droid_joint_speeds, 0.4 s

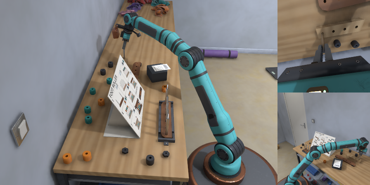R joints 26 33 52 10 84 -44, 933 -384 983, 25 8 -97, -31 95 0, 9. Base. Camera 164 1198 1824, 31 -75 -58, -92 -38 0

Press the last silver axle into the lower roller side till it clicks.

[-0.02, -0.03, -0.20, -0.01, 0.22, 0.06, 1.00, 0.000, 0.000, 0.000]
